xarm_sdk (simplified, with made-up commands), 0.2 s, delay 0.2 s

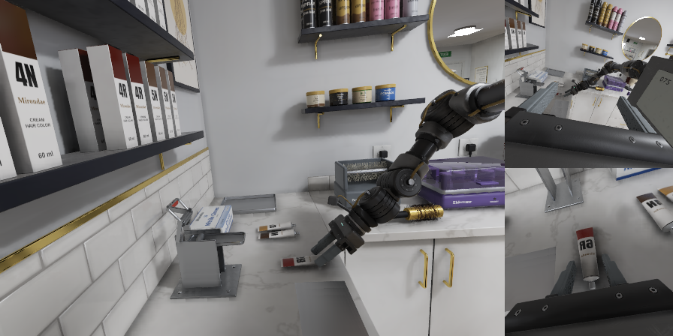R 468 -541 26, 76 1 -64, 1 -100 0, 48. L 393 51 446, -10 -99 -7, -99 10 3, 110. Camera 571 107 414, 8 -98 -20, -99 -6 -9
right.set_servo_cartesian([468.1, -540.8, 25.8, -179.8, -49.9, 0.3])
right.set_gripper_position(371)
left.set_servo_cartesian([393.3, 50.6, 446.0, 154.7, -85.5, -70.6])
left.set_gripper_position(850)

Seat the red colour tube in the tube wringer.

right.set_servo_cartesian([468.1, -540.9, 17.6, -179.9, -49.9, 0.4])
left.set_servo_cartesian([393.1, 50.8, 446.0, 154.7, -85.6, -70.5])
